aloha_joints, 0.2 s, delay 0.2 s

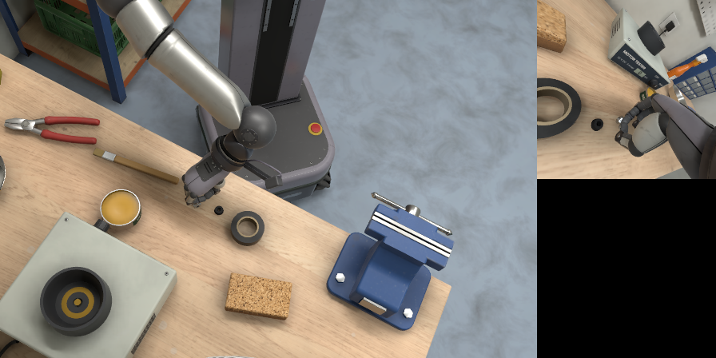R joints 124 65 41 111 65 89 -56, 455 -349 21, 0 1 -100, 19 -98 -1, 0, tips 15 34 90, 16 43 92, 6 36 59, -9 34 52. Torso joints 749. Camera 827 -460 1002, -35 22 -91, 31 94 11
[2.167, 1.140, 0.716, 1.943, 1.135, 1.549, -0.976, 0.00, 0.015, 0.034, 0.090, 0.016, 0.043, 0.092, 0.006, 0.036, 0.059, -0.009, 0.034, 0.052, 0.749]

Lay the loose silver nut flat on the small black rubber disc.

[2.180, 1.216, 0.675, 1.972, 1.074, 1.535, -0.994, 0.00, 0.015, 0.036, 0.089, 0.016, 0.041, 0.091, 0.006, 0.036, 0.058, -0.009, 0.035, 0.051, 0.749]
